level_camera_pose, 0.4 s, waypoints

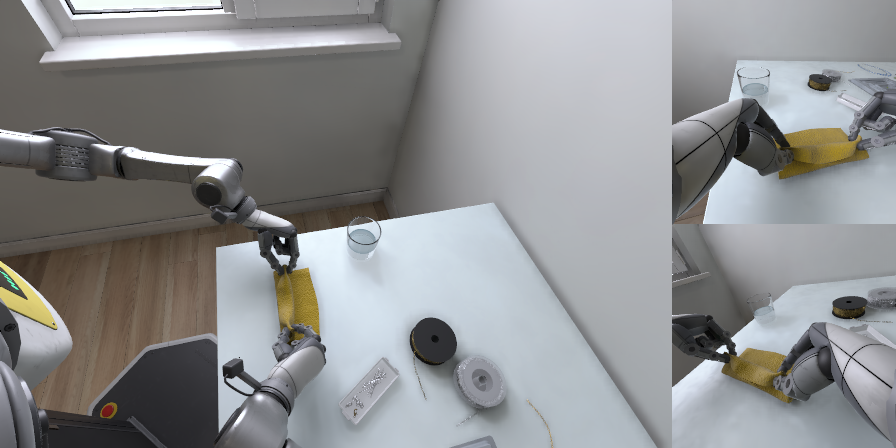R -57 646 193, -30 69 66, 92 3 39, 0, tips 17 41 134, 18 58 134, 7 48 68, -11 47 60. L -86 645 332, 14 79 -60, -96 -3 -26, 0, tips 18 -44 133, 18 -62 134, 7 -49 67, -11 -47 60. Camera 1424, 4 81 58, 100 -5 0
R486662298470569566592503539000t500500500i500500500m500500500r500500500 L478661333514579440404497474000t500500500i500500500m500500500r500500500

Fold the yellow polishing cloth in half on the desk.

R486662298470569566592502539000t501517494i502485494 L480662333514579440404498474000t501485495i502516494m500500499
